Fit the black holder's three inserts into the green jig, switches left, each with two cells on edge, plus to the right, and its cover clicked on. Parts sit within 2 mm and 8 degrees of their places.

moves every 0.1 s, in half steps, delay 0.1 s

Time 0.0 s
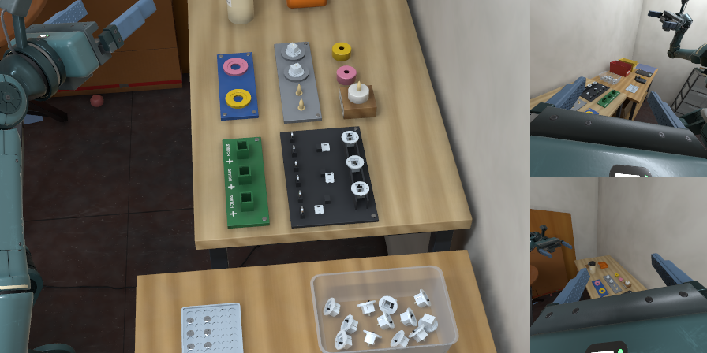C549 R448669471551508586581463455110e420709363 L426708575554507416416511447110e341744591

hold
B502499496
B506495485
B512489470
B517483455
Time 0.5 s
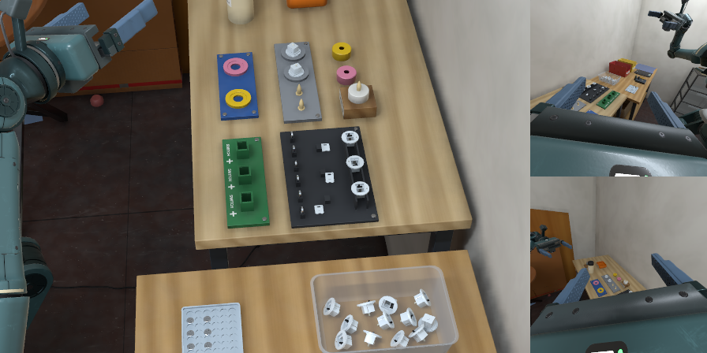C549 R450669468553508584580462453110e420709362 L430708572551507415414511449110e344744590

B522478442
B525474433
B527472428
B528471424
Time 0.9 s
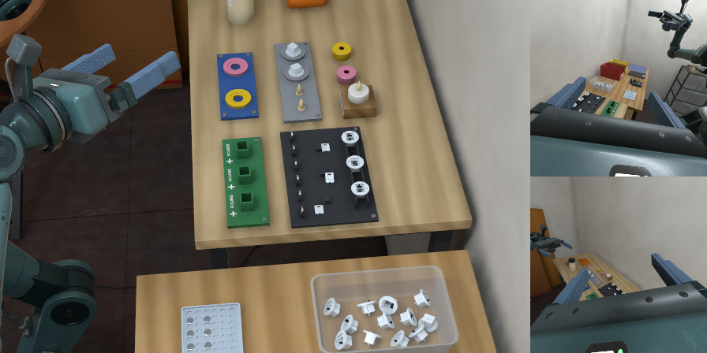C549 R460669443567508574571463440110e413709346 L459708549536507407407511465110e373744583

B527472426
B526474430
B523477438
B519481448
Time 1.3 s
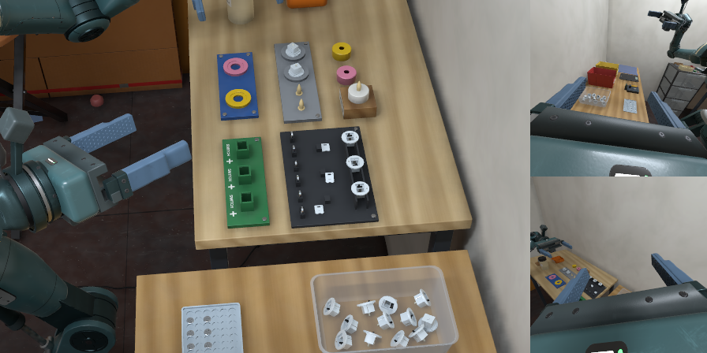C549 R466669411581508559557463427110e399709326 L487708515516507401402511485110e411744566

B514486461
B509492477
hold
hold
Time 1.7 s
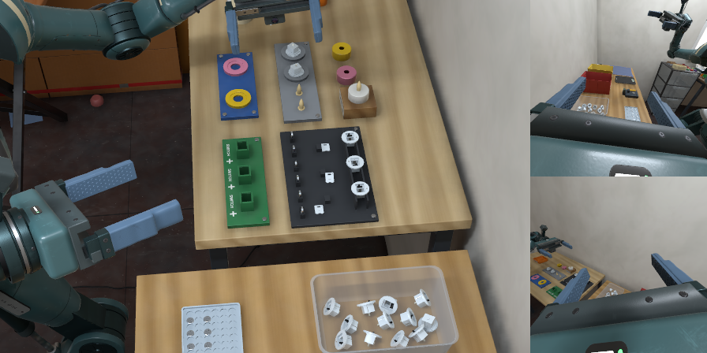C549 R467669395586508550549463421110e390709316 L498708497506507400401511495110e431744553

hold
hold
hold
hold
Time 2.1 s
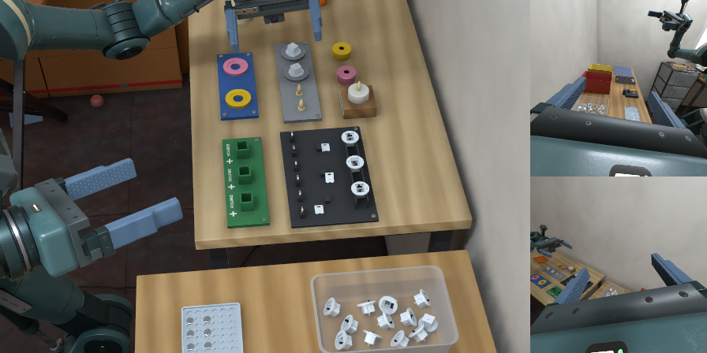C549 R467669396586508551550463422110e390709316 L498708498506507400401511495110e430744553

hold
L513510491503490505460
L527522481507478511460
L535534475510470514460
L539540476512464516460
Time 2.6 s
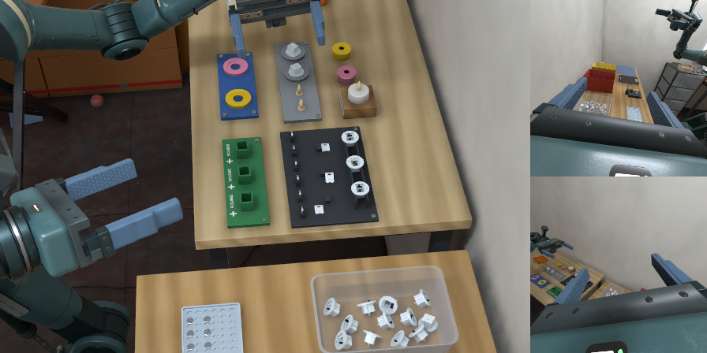C549 R467669396586508551550463422110e390709316 L500710496513509401401507488101e430745553

L542546479511460518460
L543552482514456521460
L540558485514452523468
L534562492516450524500
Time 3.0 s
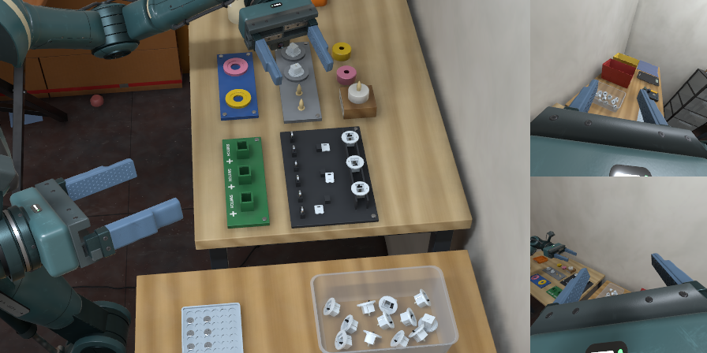C549 R467669396586508551550463422110e390709316 L509719491537521410408497461065e425746556

L526568497515448526500e480496517
L517568505517446526500e486498510
L505570510517446526500e489504503
L495566515518446524500e495510494
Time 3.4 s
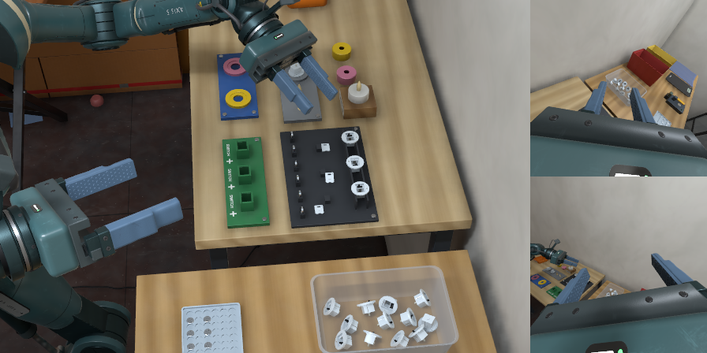C549 R467669396586508551550463422110e390709316 L514733490561540432430489430042e421745559

L483568520518446524500
L474564523516448524500
L463556524514450523500
L453552523514452523500
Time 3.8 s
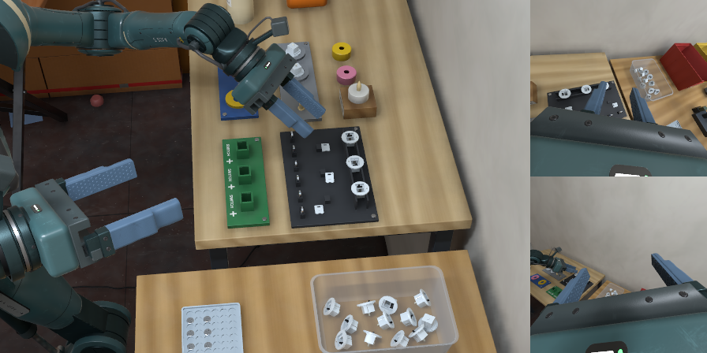C549 R467669396586508550550463422110e390709316 L511747494573558464463489408042e420748557

L447544523513456521500
L445538521513460519500
L449530518512466516500
L454524513509474513500e504504493
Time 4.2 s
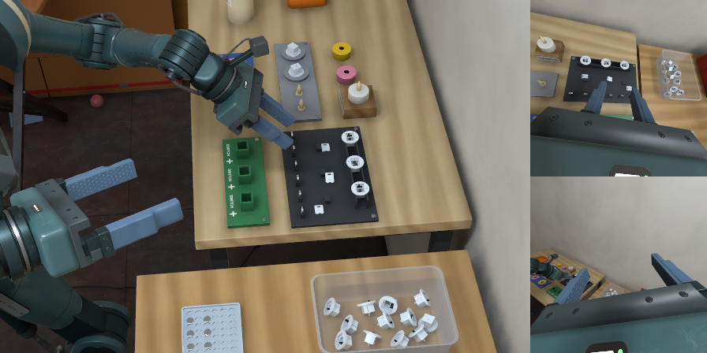C549 R467669396586508551550463422110e390709316 L501756499570571493495495400042e420752554

L472514508504484507500e504496501
L491506503
hold
L500500500
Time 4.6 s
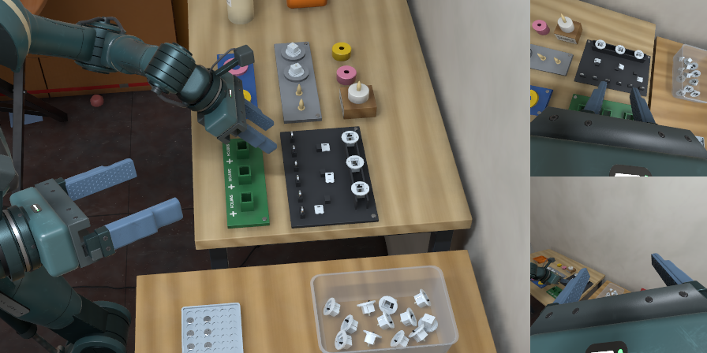C549 R467669396586508551550463422110e390709316 L495760500566575505508499400042e420753553

L503500503
L520506510501500502500e507484511
L540512521501500504500e516472517
L565522534500500506500
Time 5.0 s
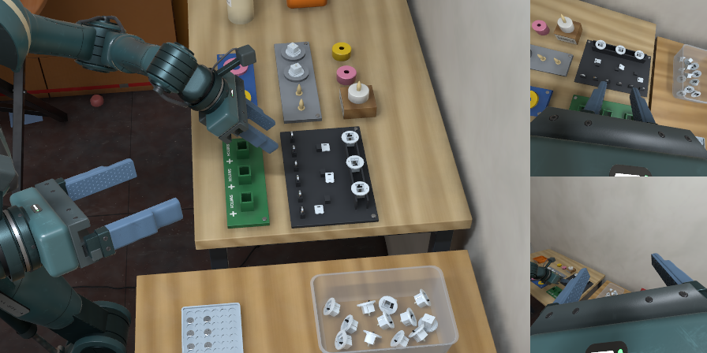C549 R467669396586508551550463422110e390709316 L496760501565575505508500400042e421751554

L584532547498502508500
L593538551500502508500
L594540554500500506500
L586538547500500506500
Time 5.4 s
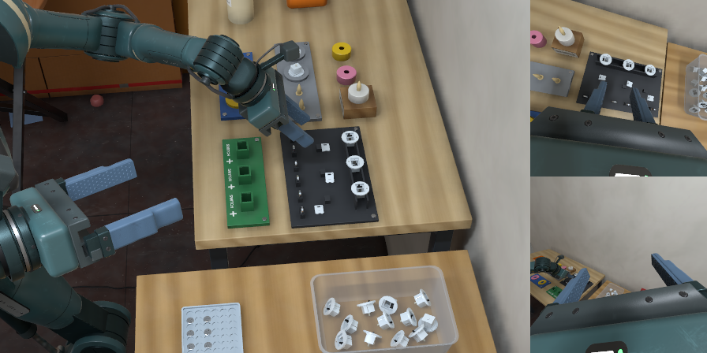C549 R467669396586508550550463422110e390709316 L512766510561579504507500400042e425747554

L573534541
L556528530499502504500
L538524520
L522518511
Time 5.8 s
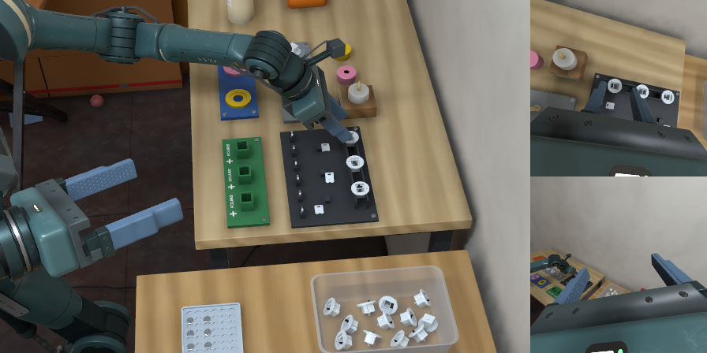C549 R467669396586508550550463422110e390709316 L528774519558581504507500400042e431746551

L511516505
L504510501
hold
hold
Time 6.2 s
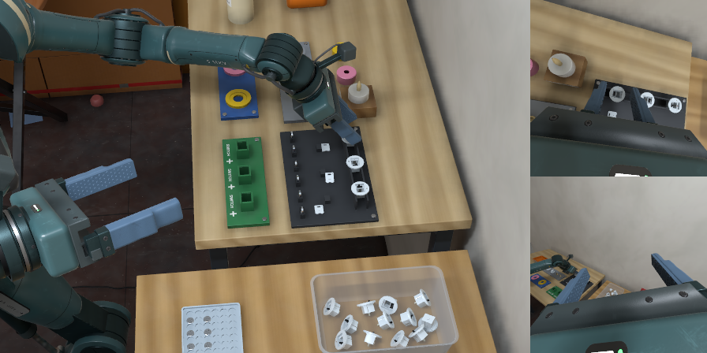C549 R467669396586508551550463422110e390709316 L531777520558582504507500400042e432746549

hold
L500508500500498500500
L501516498
L501518498
L500514500
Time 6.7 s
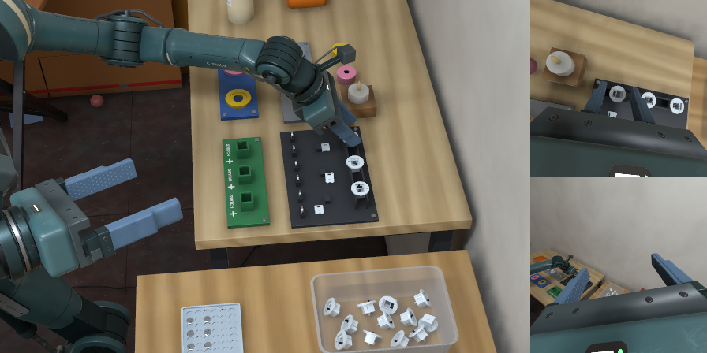C549 R467669396586508551550463422110e390709316 L531779520558582504507500400042e432747549

L500510500
L500506500
L500504500
hold
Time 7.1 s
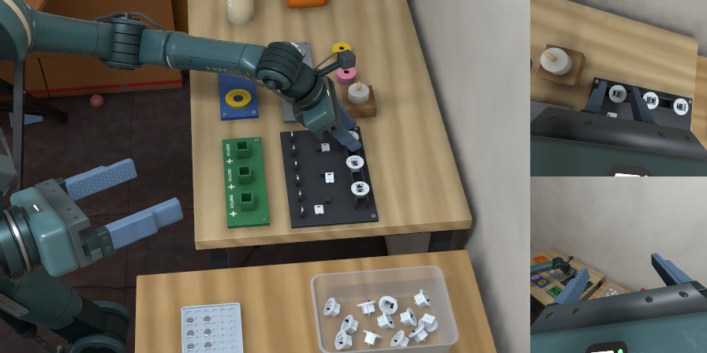C549 R467669396586508551550463422110e390709316 L531781520558582504507500400042e432747549

hold
L500500500500500500482
hold
hold
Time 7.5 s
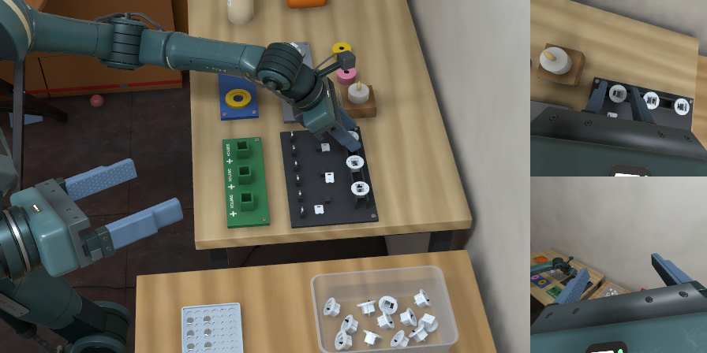C549 R467669396586508551550463422110e390709316 L531781520558582504507500400032e431747549

hold
hold
L500500500500500500494
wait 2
L500478500
L492460500
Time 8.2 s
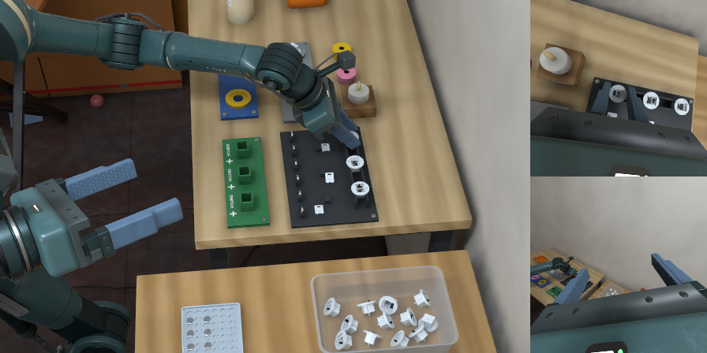C549 R467669396586508551550463422110e390709316 L531781520558582504507500400029e431747549

L459458498
L422472495
L397484494
L388492491
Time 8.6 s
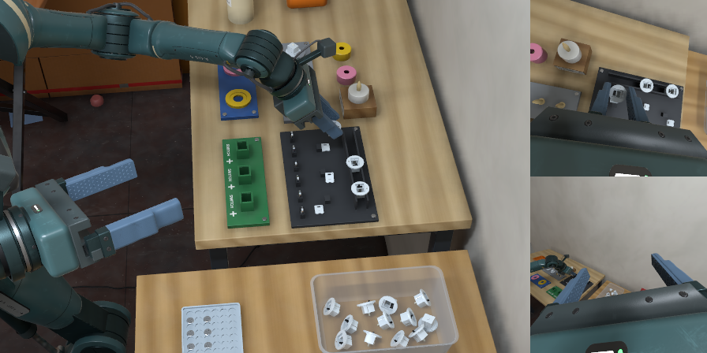C549 R467669396586508551550463422110e390709316 L520773519558581504507500400029e427746554

L386498490
L388502491
L402504493
L418506494
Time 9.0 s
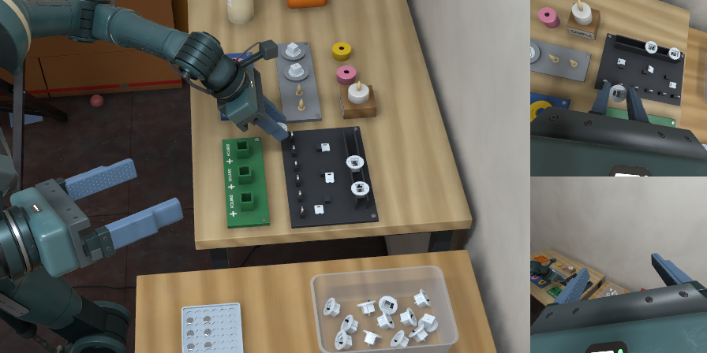C549 R467669396586508551550463422110e390709316 L497773518558581504507500400029e413744565

L439506496501500502500
L455506497
L471508498
L484510499
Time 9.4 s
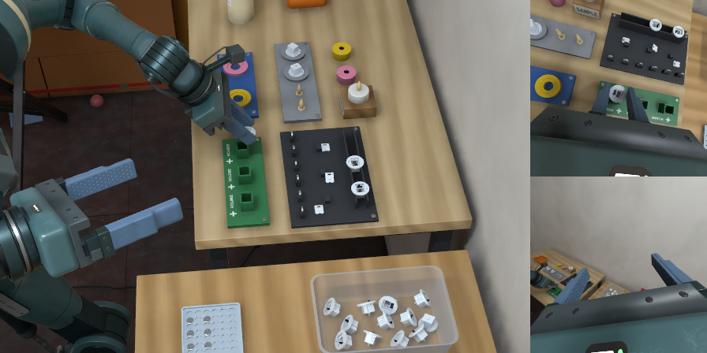C549 R467669396586508551550463422110e390709316 L485774517557582505507500400029e405741570

hold
L498502501
hold
hold
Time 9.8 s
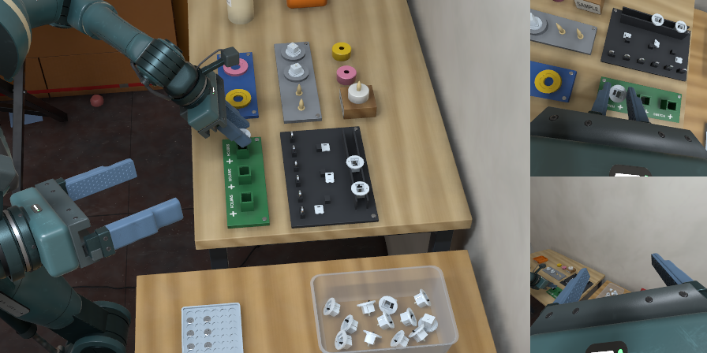C549 R467669396586508551550463422110e390709316 L483775517557582505507500400029e403740571

L500502500
L500506500
L501510498
L501512498
L500512500
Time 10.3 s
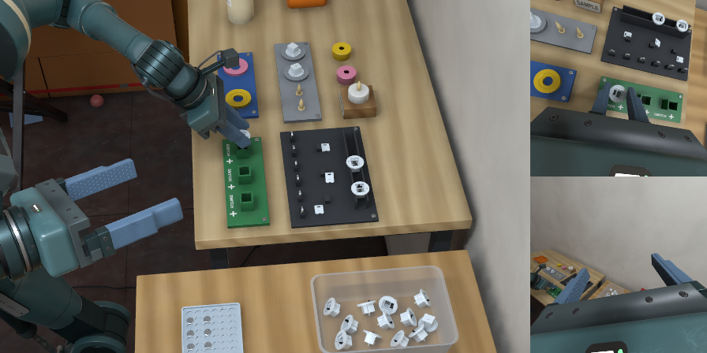C549 R467669396586508551550463422110e390709316 L483776517557582505507500400029e403740570

L500512500
L500512500
L498514499498500499500
L500500500500500500500
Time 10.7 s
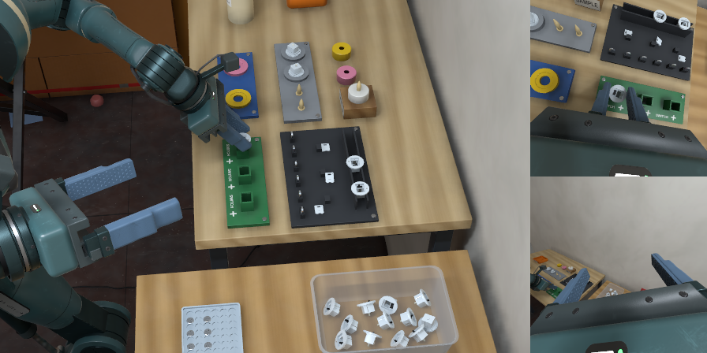C549 R466669396586508551550463422110e390709316 L483778517558581505507500400029e402741570

hold
L502498501499500502500
hold
L500498500
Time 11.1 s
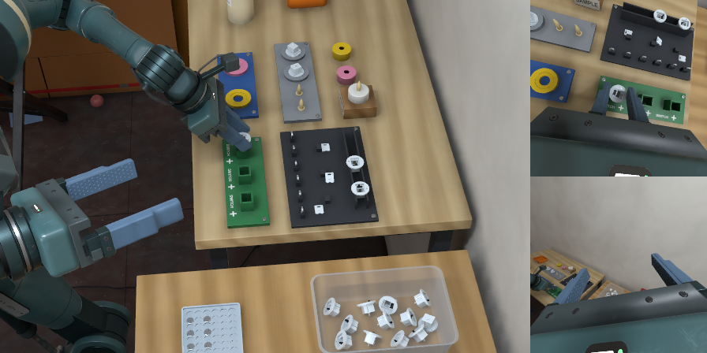C549 R467669396586508551550463422110e390709316 L484778517557582504508500400029e402741570

hold
L498498499500498500500
L498498501500492500500
L498496501500484500500
L500496500500480500500
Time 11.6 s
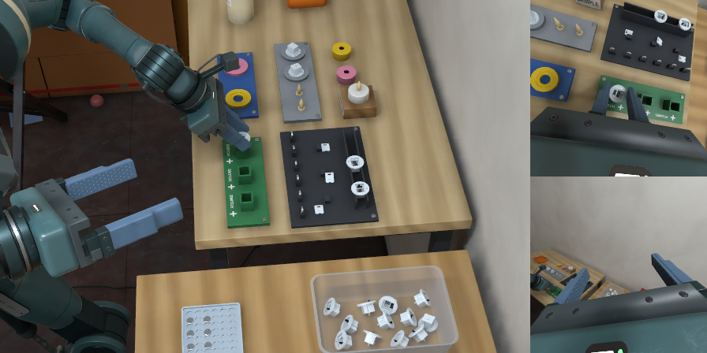C549 R467669396586508551550463422110e390709316 L483777517557582506510500400029e402741570

L500498500500482500500
L499500502500490500500
hold
hold
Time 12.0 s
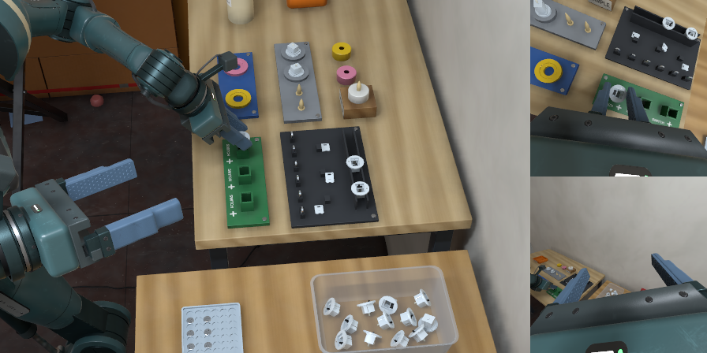C549 R467669396586508551550463422110e390709316 L483777517556582512521500402029e404745567

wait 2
L501504498500498500500
L502508499
L502510499
L500510500
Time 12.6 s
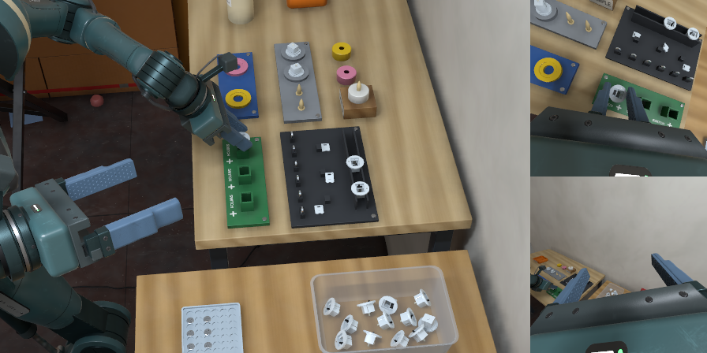C549 R467669396586508551550463422110e390709316 L483777517556582513522500402029e404746566

L498512499
L500514500
L502510501
L500508500
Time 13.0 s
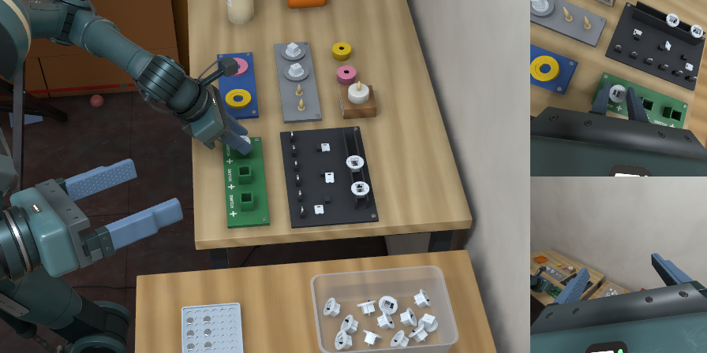C549 R467669396586508551550463422110e390709316 L483780517556582513522500402029e404747566

hold
hold
L500500500500500500511
hold
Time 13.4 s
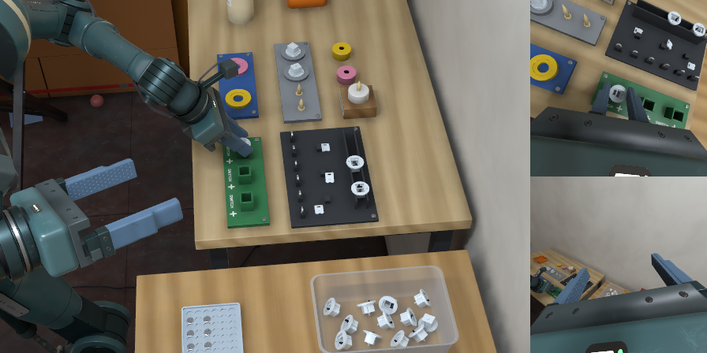C549 R467669396586508551550463422110e390709316 L483781517556582513522500402029e403747566

hold
hold
hold
hold
L506482500502506501500
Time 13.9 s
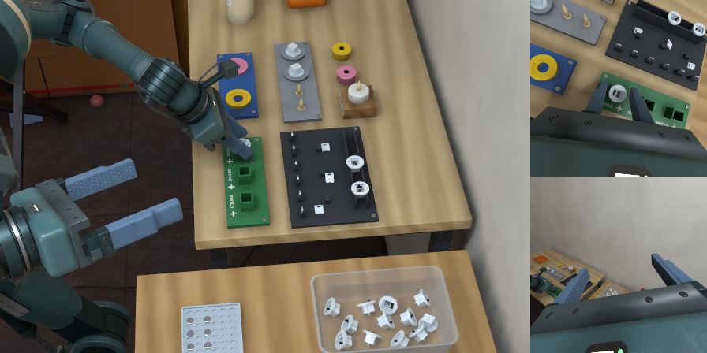C549 R467669396586508551550463422110e390709316 L483781517556582513522500402040e403747566

L516466496501516502503
L539468489503538505500
L558480482504558507500
L571490480506570508500
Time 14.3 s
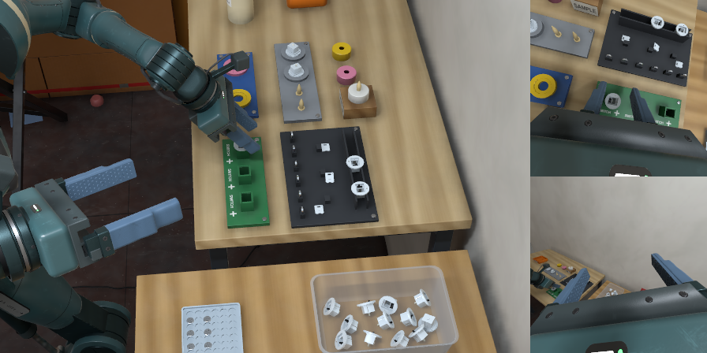C549 R467669396586508551550463422110e390709316 L489775515556583504503502400043e407744567

L573492479506574508500
L573496479506574508500
L572498478506574508500
L570500477506576508500
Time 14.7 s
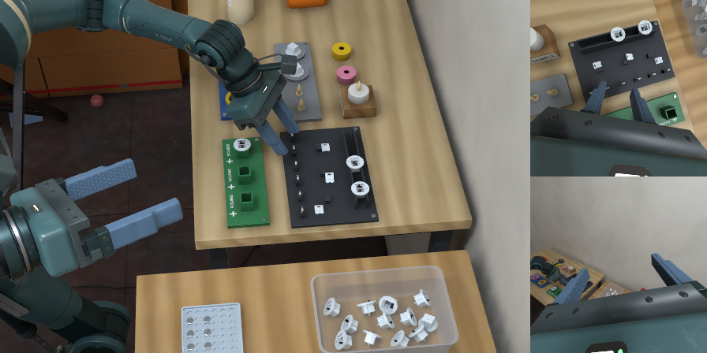C549 R467669396586508550550463422110e390709316 L504774511546587480453504412043e417739566

L569500479506576508500
L569502479506576508500
L567504479506574506500
L560506483506568506500
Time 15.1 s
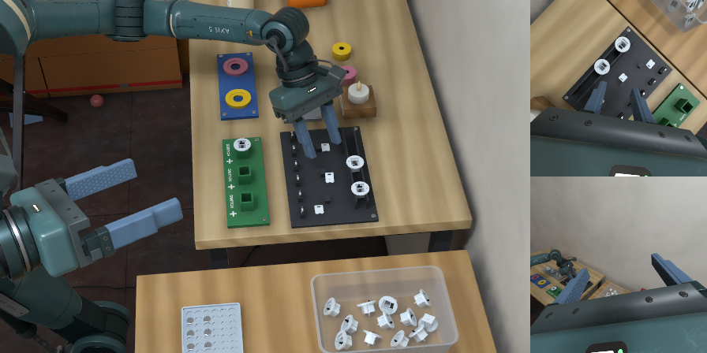C549 R467669396586508550549463422110e390709316 L518774506525590464414503449043e433737556

L554506487505558506500
L540506491505544504500
L527508494503532503500
L517512499504520501500
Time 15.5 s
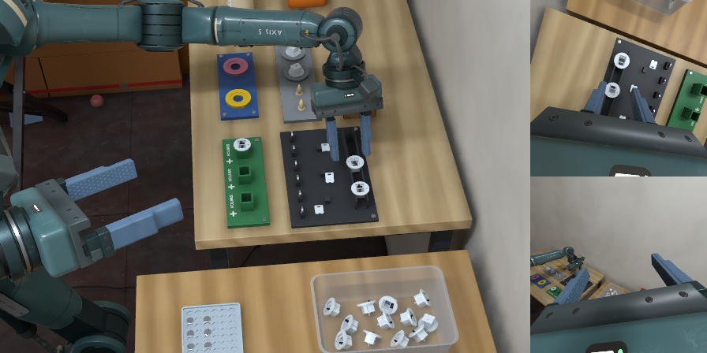C549 R467669396586508550549463422110e390709316 L528775503507592460401501485043e450730540

L511512499502510501500
L504510501
hold
hold
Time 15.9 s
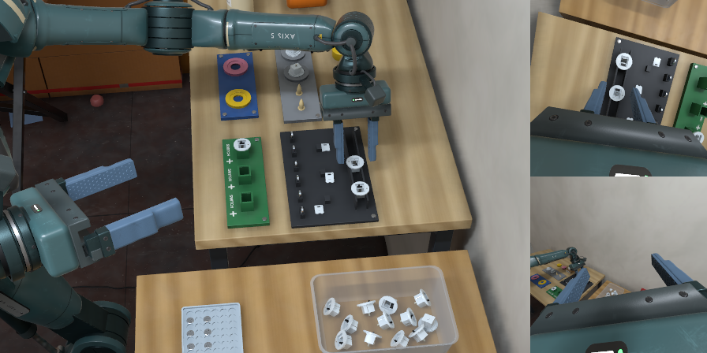C549 R467669396586508551550463422110e390709316 L530777503503592461400500492043e454728534

L500500500500500500500
hold
L500502500
L500508500
L500516500500502500500
L500518500
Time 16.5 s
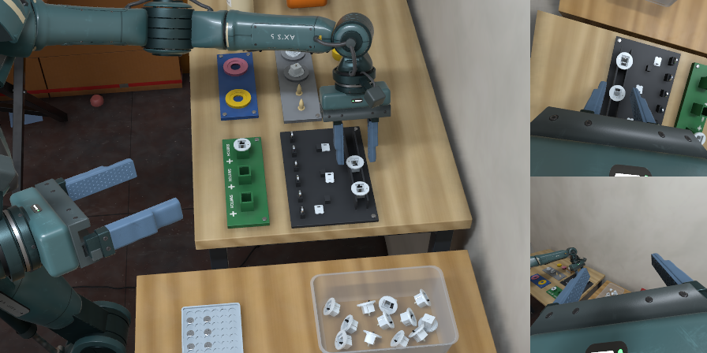C549 R467669396586508551550463422110e390709316 L530778503503592461400500492043e454728534

L500514500
L500510500
L500508500
hold
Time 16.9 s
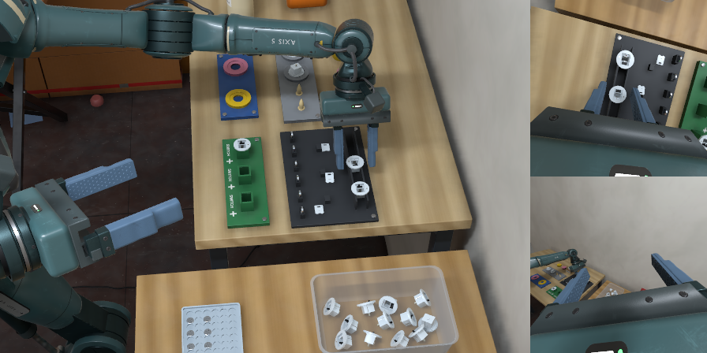C549 R467669396586508551550463422110e390709316 L530781503503592461400500493043e454728533

hold
L499500502500500500482
hold
hold
hold
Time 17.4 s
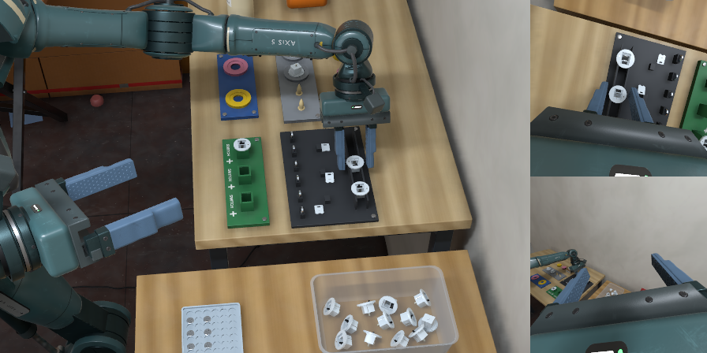C549 R467669396586508551550463422110e390709316 L530781503503592461400500493033e454729533

hold
hold
L500500500500500500494
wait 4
L500478500500498500500
L498458499500492500500
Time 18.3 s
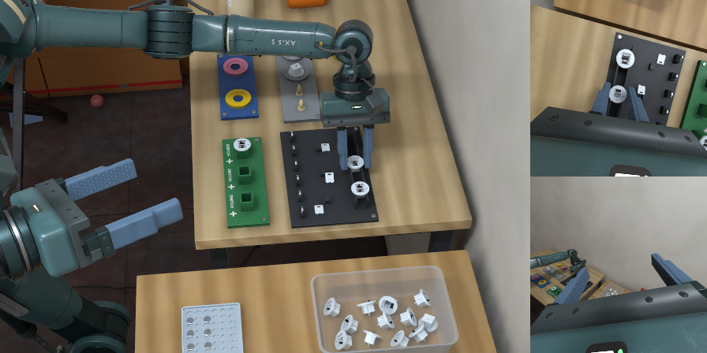C549 R467669396586508551550463422110e390709316 L530781503503592461400500493029e454729533

L487458500500468500500
L473478498500442500500e452538561
L465492500500428500500e441546562
L465494500498422499500
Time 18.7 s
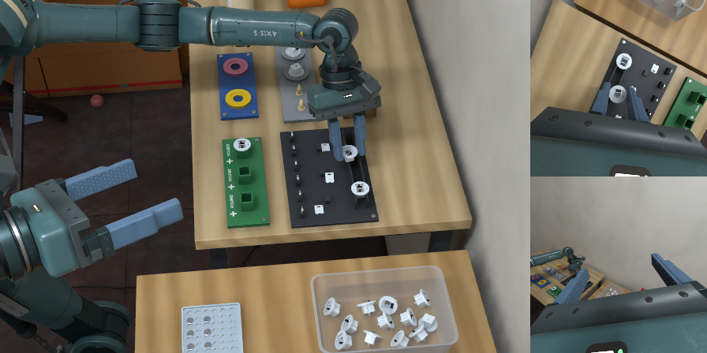C549 R467669396586508551550463422110e390709316 L527774503514592464406500465029e449731541

L465494498498422501500
L465496498498422501500
L463498499499422502500
L462500501500424500500
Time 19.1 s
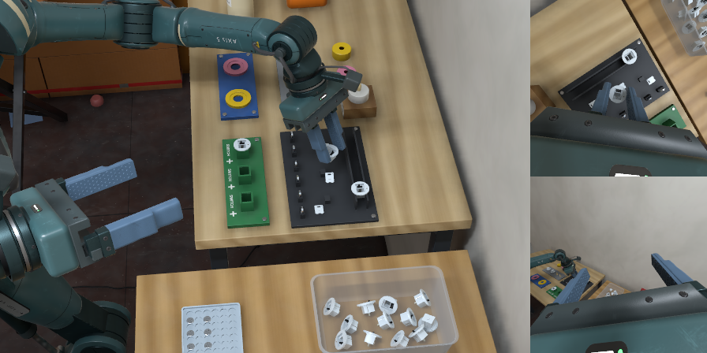C549 R467669396586508551550463422110e390709316 L519773503531592476439500421029e438737551

L462500501500422500500
L462500501499422502500
L460500502499422502500e495526482
L460500502500422500500e499526477
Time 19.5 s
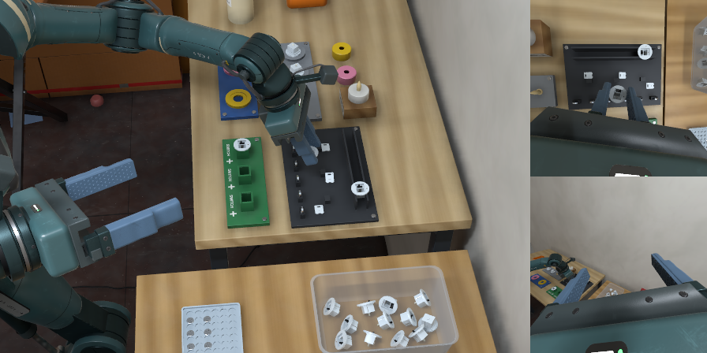C549 R467669396586508551550463422110e390709316 L511773503539592496490500401029e434741552

L460500502500422500500e509506486
L458500500500422500500e521484494
L458500502499422502500e526474497
L456500501499422502500e527472494
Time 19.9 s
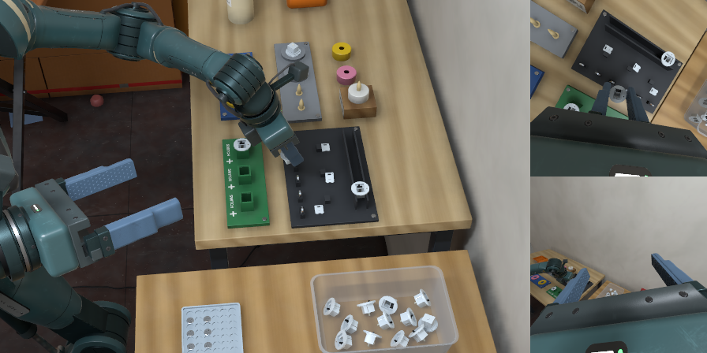C549 R467669396586508550550463422110e390709316 L502773504535592517544500410029e435743550

L456500501500422500500e528472490
L456502499500422500500e526474489
L456504499500422500500e524476489
L456504499498424501500e525468493
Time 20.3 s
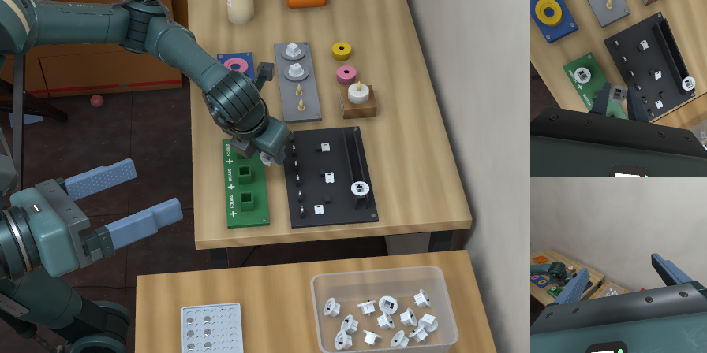C549 R467669396586508551550463422110e390709316 L493773504520592533585501447029e441737548

L459502498498430499500e525458499
L463502497500438500500e520460502
L471502498500450500500e515472500
L480504498499464502500e508484500
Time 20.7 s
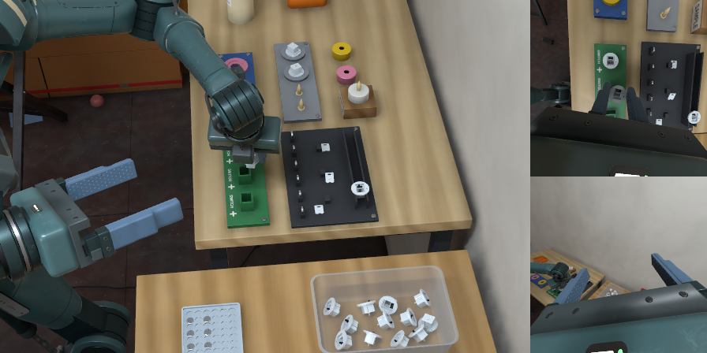C549 R467669396586508551550463422110e390709316 L485774504503592539600501491029e446730547

L487506500500478500500e504490501
L492506500500486500500e502492501
L496506499
hold
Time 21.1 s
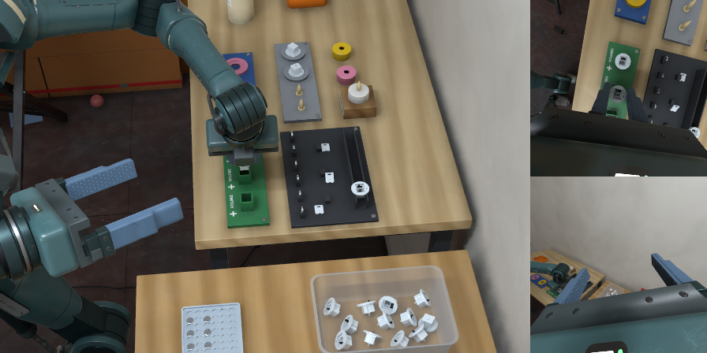C549 R467669396586508551550463422110e390709316 L482775504497592539600501507029e447727547

hold
L500500500
hold
L499504502
L499508502e501492504
L499512502e503488505
